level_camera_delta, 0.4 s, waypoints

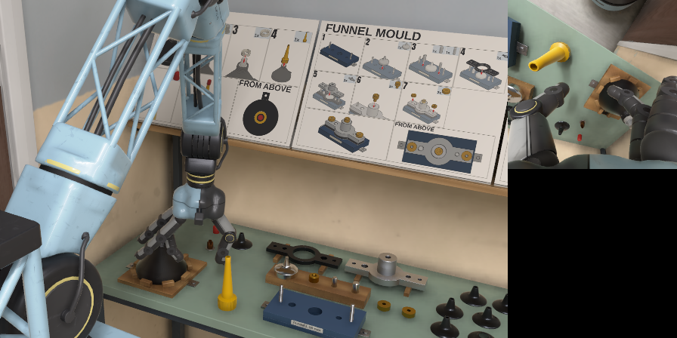R -106 685 1207, -5 100 3, -100 -5 -2, 69, tips 0 -55 176, 30 121 161, 0 38 178, -30 124 157. Camera 1607, 1 37 93, 100 -3 0

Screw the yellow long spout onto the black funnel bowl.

R537524492498480496481t500517500i500504496m500496500r500500500
